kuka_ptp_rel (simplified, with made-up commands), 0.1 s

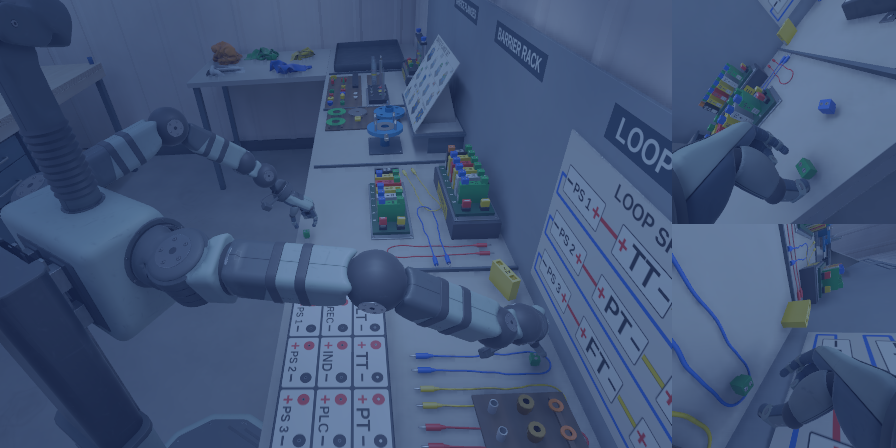R joints 110 70 0 48 -22 -20 -92, 459 -726 67, 19 -50 -85, 93 36 0, 27, tips 13 12 104, 13 67 105, 5 37 62, -8 34 55. L joints 108 -10 13 70 -15 -10 -37, 588 -33 50, 0 0 -100, -58 81 0, 26, tips 13 -13 104, 12 -65 105, 5 -37 62, -8 -33 55. Torso joints 787. Base. Camera -199 -696 796, 66 46 -59, 53 -85 -7

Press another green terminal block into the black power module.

R: PTP_REL {A1 -2.05, A2 -0.04, A3 1.38, A4 -0.74, A5 -0.53, A6 0.12, A7 0.38}
R: GRIP(28.9)
L: PTP_REL {A1 -1.04, A2 -0.15, A3 -0.15, A4 -0.65, A5 0.03, A6 0.34, A7 -0.19}
L: GRIP(20.0)
L: SET_thumb({thumb_x 0.0, thumb_y -1.8, thumb_z 0.0})
L: SET_index({index_x 0.0, index_y 1.2, index_z 0.0})
